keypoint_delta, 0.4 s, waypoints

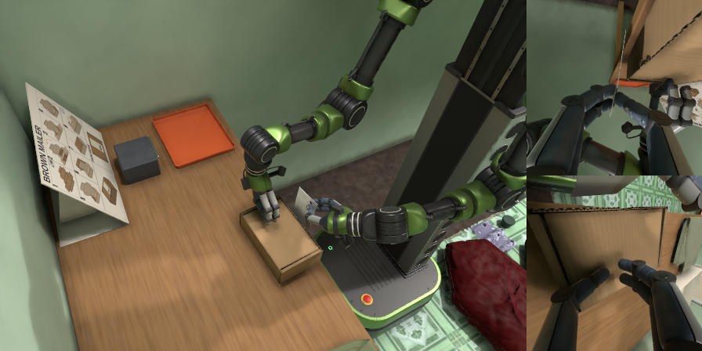R 58 931 649, 28 83 -49, 42 -56 -71, 12, tips 0 -15 146, 12 14 147, -12 14 147. L 182 905 668, -46 50 73, -85 -1 -53, 0, tips 0 7 144, 12 -5 146, -12 -6 146. Base. Camera 1019, 4 76 65, 100 -5 0

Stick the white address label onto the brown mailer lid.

R499507500492513517510489485t500477505i500501500m500500500 L502498501496501498504501503t500488494i500511495m500510495 B500500500
